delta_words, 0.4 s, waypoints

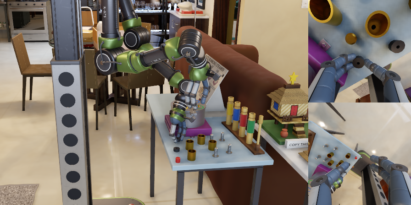R 166 439 1216, 0 100 0, -64 0 -77, 50, tips 0 -34 145, 12 33 147, -12 33 147. L 119 718 1495, 2 100 3, -59 4 -81, 18, tips 0 17 144, 12 -17 147, -12 -19 146. Base. Camera 1501, 0 34 94, 100 -1 0

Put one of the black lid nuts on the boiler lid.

R right 0 tipaway 0 open 1t500500500i500500500m500500500 L up 89 away 5 tipaway 3 ccw 19 tipright 1 close 15t500490497i500510497m500510497 B500500500
